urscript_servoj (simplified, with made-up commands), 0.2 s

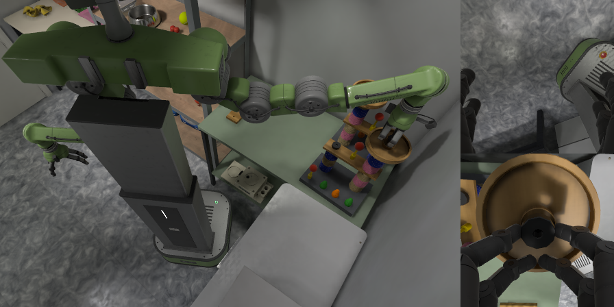R joints 90 59 34 20 121 147 -120, 83 -806 1146, 0 0 -100, -88 48 0, 29, tips 18 -21 147, 18 24 147, -18 8 143, -18 -9 143. L joints 102 -18 29 95 130 135 148, 11 507 842, 0 0 -100, 51 -86 0, 126, tips 18 74 147, 18 -74 147, -18 -74 147, -18 74 147. Torso joints 776. Base. Camera -546 -357 1942, 53 9 -84, 12 -99 -3
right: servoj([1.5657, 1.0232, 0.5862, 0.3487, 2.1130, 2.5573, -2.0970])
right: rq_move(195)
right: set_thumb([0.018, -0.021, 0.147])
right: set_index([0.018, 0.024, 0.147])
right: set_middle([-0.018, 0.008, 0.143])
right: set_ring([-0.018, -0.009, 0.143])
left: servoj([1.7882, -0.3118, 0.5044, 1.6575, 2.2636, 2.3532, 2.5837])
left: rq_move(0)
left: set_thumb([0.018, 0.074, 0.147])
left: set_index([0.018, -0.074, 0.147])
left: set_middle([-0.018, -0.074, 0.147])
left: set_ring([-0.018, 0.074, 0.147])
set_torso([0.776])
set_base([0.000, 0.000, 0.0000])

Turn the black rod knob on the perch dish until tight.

right: servoj([1.5544, 1.0856, 0.4287, 0.4676, 2.0627, 2.6176, -1.6106])
right: rq_move(230)
right: set_thumb([0.018, 0.013, 0.126])
right: set_index([0.018, -0.026, 0.114])
right: set_middle([-0.018, -0.025, 0.117])
right: set_ring([-0.018, 0.024, 0.118])
left: servoj([1.7876, -0.3102, 0.5038, 1.6559, 2.2637, 2.3527, 2.5845])
